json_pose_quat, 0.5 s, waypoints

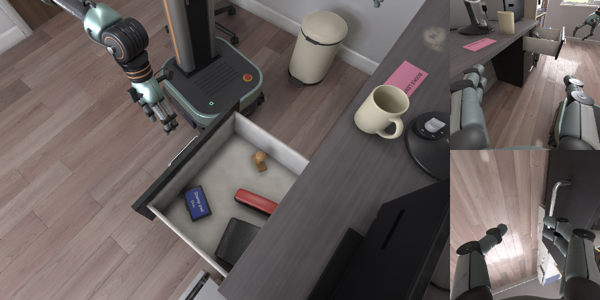R 336 -427 114, 30 -10 -95, 95 16 28, 59, tips 0 -39 146, 12 37 146, -12 37 146. L 414 270 206, 49 -82 -30, -86 -51 -1, 126, tips 0 75 145, 12 -74 147, -12 -74 147. Camera 731 -524 722, -32 27 -91, 65 76 -1
{"right": {"position": [0.336, -0.427, 0.114], "rotation": [0.149, 0.644, 0.748, 0.059], "gripper": 0.059, "thumb": [0.000, -0.039, 0.146], "index": [0.012, 0.037, 0.146], "middle": [-0.012, 0.037, 0.146]}, "left": {"position": [0.414, 0.270, 0.206], "rotation": [0.289, 0.697, -0.403, 0.518], "gripper": 0.126, "thumb": [0.000, 0.075, 0.145], "index": [0.012, -0.074, 0.147], "middle": [-0.012, -0.074, 0.147]}}

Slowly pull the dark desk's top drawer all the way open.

{"right": {"position": [0.337, -0.426, 0.114], "rotation": [0.149, 0.644, 0.748, 0.060], "thumb": [0.000, -0.039, 0.145], "index": [0.012, 0.038, 0.146], "middle": [-0.012, 0.038, 0.146]}}
